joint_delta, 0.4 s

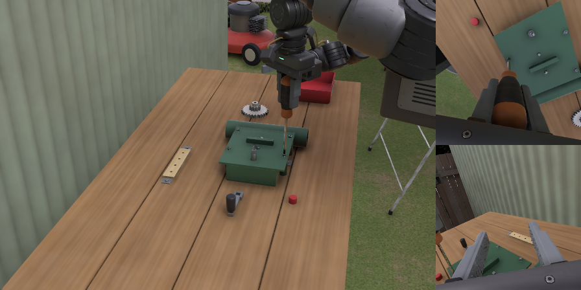R joints 50 55 -91 110 17 15 -125, 499 -124 192, 40 92 0, 92 -40 0, 54. L joints 109 2 -109 121 -64 7 96, 382 28 202, -1 -2 -100, 93 -36 0, 29. Torso joints 803. Base. Camera -101 1060 721, 48 -73 -49, -84 -54 -1

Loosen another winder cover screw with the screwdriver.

R500500500501500499500500 L495507519508482494768472 B500500500
